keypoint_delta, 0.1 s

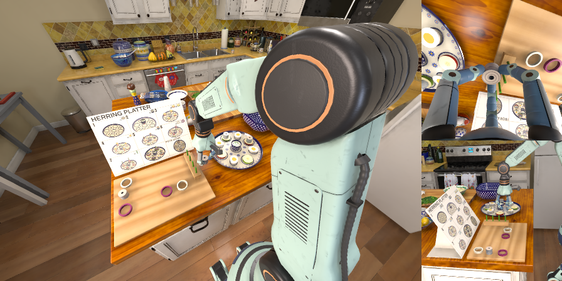R -28 499 401, 0 100 0, -98 0 -20, 29, tips 0 -23 146, 20 11 146, -19 11 146. Base. Camera 616, 0 70 72, 100 0 0

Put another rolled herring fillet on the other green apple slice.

R550502517487499497516500503t500503499i495497498m506497498 B500500500
